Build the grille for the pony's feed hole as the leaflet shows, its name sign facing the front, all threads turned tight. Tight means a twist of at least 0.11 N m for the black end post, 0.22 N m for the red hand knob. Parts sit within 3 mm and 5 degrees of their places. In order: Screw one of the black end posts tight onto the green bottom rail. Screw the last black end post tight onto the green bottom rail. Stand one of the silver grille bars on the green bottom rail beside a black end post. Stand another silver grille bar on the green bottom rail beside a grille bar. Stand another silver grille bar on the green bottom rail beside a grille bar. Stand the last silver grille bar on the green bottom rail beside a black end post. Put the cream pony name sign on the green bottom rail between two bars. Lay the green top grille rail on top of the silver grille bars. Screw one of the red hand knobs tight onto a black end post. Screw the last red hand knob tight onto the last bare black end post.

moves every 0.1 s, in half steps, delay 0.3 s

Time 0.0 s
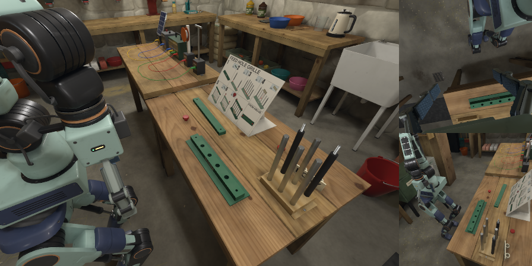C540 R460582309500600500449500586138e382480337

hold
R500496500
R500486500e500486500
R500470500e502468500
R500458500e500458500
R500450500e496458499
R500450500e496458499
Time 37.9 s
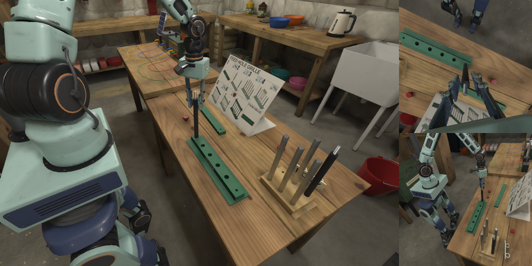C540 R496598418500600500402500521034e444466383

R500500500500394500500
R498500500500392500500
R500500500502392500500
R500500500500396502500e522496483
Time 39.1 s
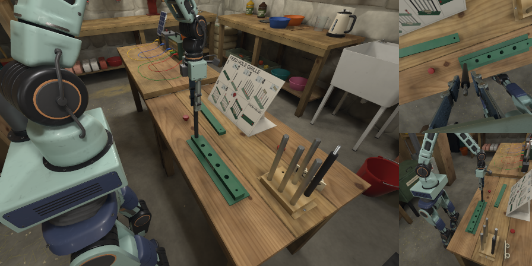C540 R496598418500600500552499415034e460463371

hold
R500500500500500500466
hold
hold
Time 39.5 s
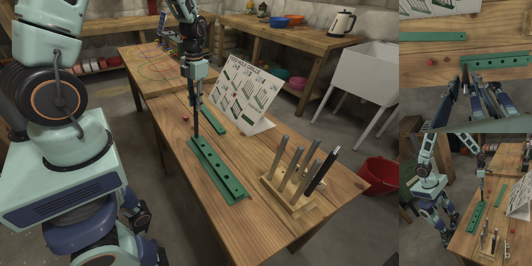C540 R496598418500600500561500421034e461463370

hold
hold
hold
R500500500500526500500
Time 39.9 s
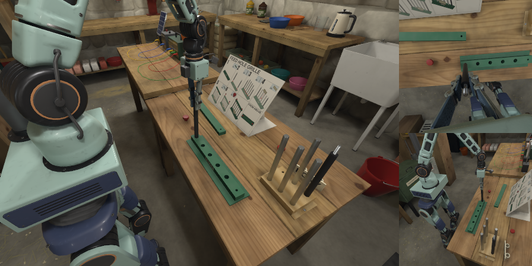C540 R496598418500600500562500421019e461463370

R500500500500570500500
R500500500500600500500
R500500500500610500500
R500498500500610500500
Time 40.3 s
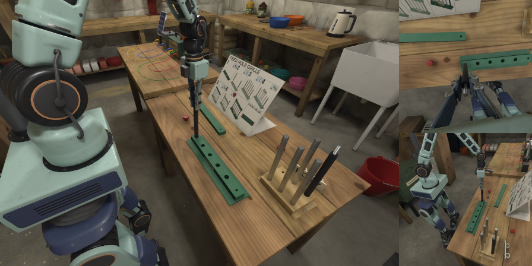C540 R496598418500600500550500413019e460463371

R500498500500610498500
R500498500498610498500
R500498500498612500500e470506524
R500498500500610500500
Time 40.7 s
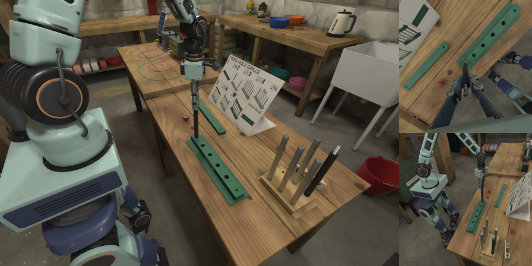C540 R496598418500600500461500408019e455464374

R500498500500610500500
R500498500500610500500
R500498500498610500500e468510526
R500498500498612500500
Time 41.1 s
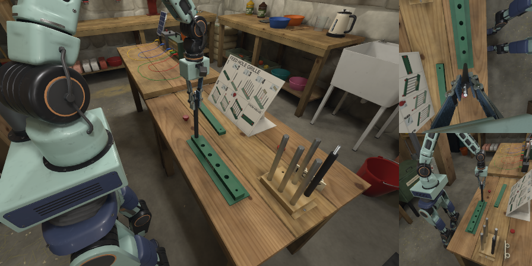C540 R496598418500600500410500457019e450465379

R500498500498610500500
R500498500500612498500
R500498500500612498500e464514527
R500496500500612500500
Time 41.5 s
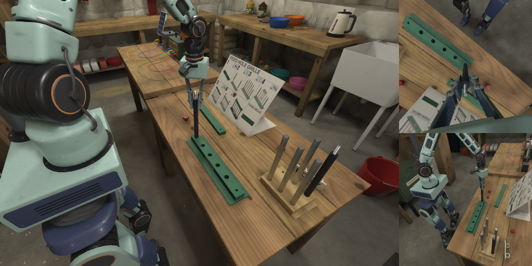C540 R496598418500600500407500538019e444467384

R500496500498608500500
R500496500498612500500
R500496500498610498500e462524529
R500496500498610498500
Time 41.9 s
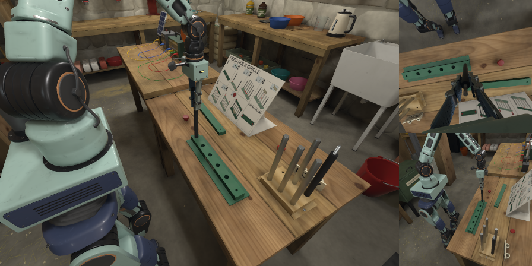C540 R496598418499600500466499594019e437470389

R500496502500610498500
R500496500500610500500e466528528
R500496502500612500500
R500496502500612498500
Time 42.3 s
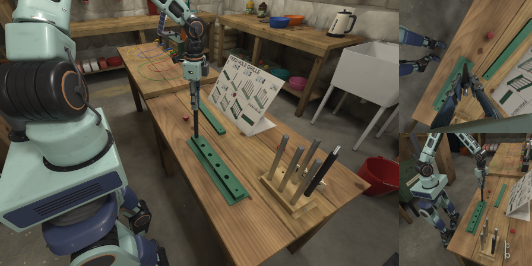C540 R496599418500600500546500589019e430475395

R500496502500610498500
R500496502500610500500e470536524
R500494502500608500500
R500494502500612498500
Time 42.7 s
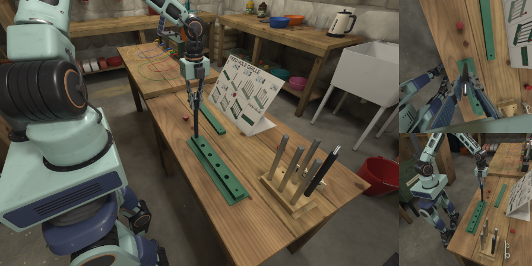C540 R496599418500600500597500525019e424482401

R500494502500610498500e475534521
R500494502500592500500
R500496500500564500500
R498496500500536500500
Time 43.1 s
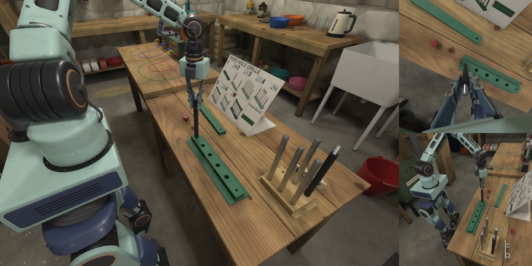C540 R496599418500600500584500446020e418490406

R498496500500520500500
R498496500500512502500
R496496499500510502500
R496496499500506500500
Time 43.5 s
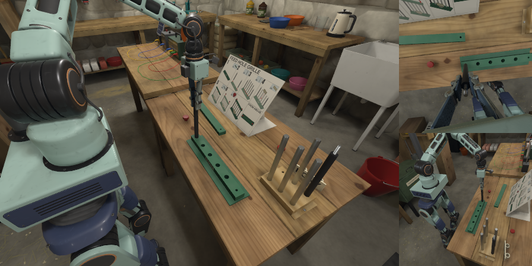C540 R496598418500600500555500417020e416493407

hold
hold
R496496499500500502521
hold
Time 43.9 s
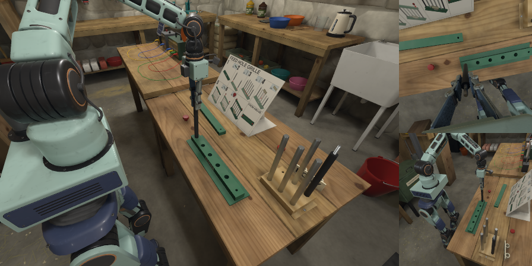C540 R496598418500600500551500414019e416493408

hold
R500502498
hold
hold
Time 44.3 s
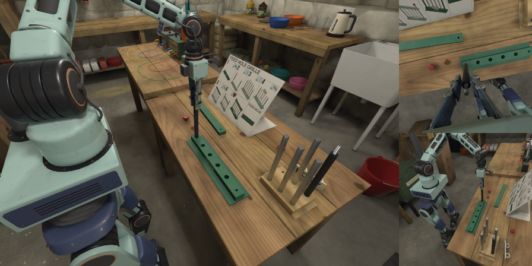C540 R496598418500600500551500414040e416493407

R500488498
R500466498e491488491
R498438500e484478484
R498418500e483468476
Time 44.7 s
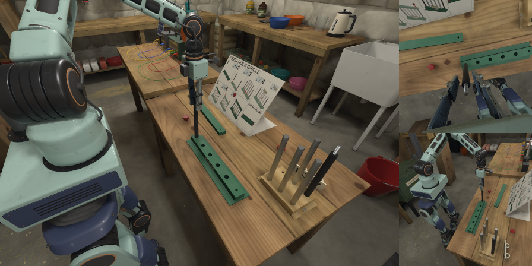C540 R496598418500600500551500414040e416492407

R504414497500494500505e492464473
R512424489500482500500
R525434479500462500500
R539440465498440500500
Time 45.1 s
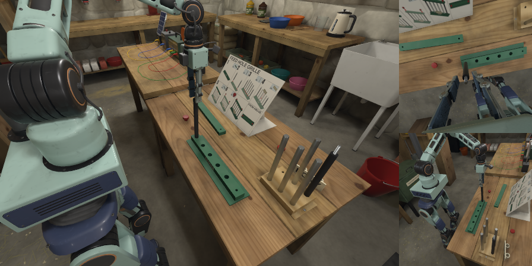C540 R496584418500600500551500414040e413486402

R553444451498424502500
R564448442500416502500
R573456437500414500500
R577466436500414500500e572464459
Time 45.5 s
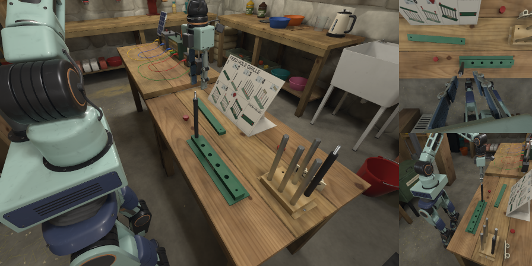C540 R504568411500600500582500443045e421476395

R579472436500410500500e576472462
R581478436500412500500e576478462
R583480435500412498500e576486462
R583484435500410498500e576494464
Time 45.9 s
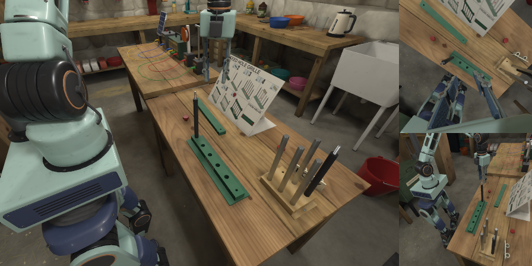C540 R519560398499600500600501496045e437467385

R583488435500410500500
R583492435500412500500
R585496435500412498500
R585500437500412498500
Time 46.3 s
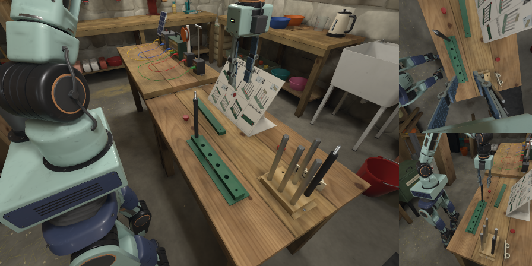C540 R539556383499600500575501566045e454465377

R585504435500410498500e579524468
R583508437500412500500e577530468
R585512435500410500500e580534460
R583516437502412498500e577538456
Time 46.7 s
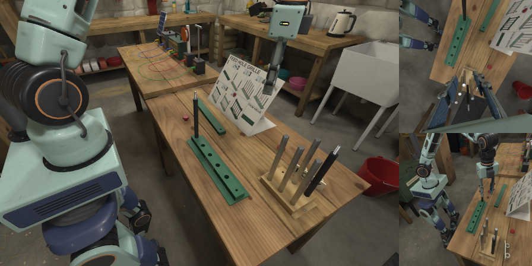C540 R555555370499600500527500596045e472469370

R585522435502410498500
R581530440500412498500
R576540444500414498500
R569548449500418498500
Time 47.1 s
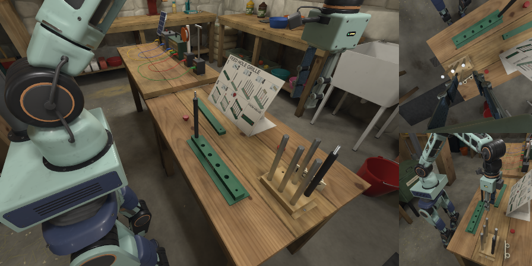C540 R574558356499600500461499592045e490478361

R558550457500426498500
R540546471500442498500
R524532483500462498500
R513518492500480498500
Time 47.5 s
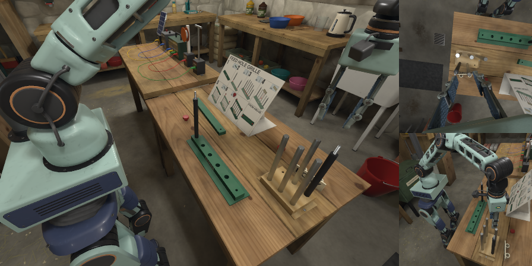C540 R590567344499600500414499552045e504491349

R504506497500492498500
R500502500
R500500500
R502500500500500500500
